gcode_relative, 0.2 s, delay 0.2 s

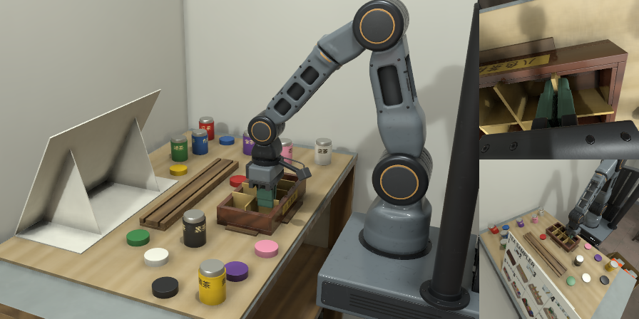R 366 6 860, -1 0 -100, 0 100 0, 3. Base. Camera -63 1099 1444, 39 -84 -38, -91 -41 0

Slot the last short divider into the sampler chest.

G91 G1 X0.0 Y0.0 Z0.0 A0.0 B0.0 C0.0 S18.3
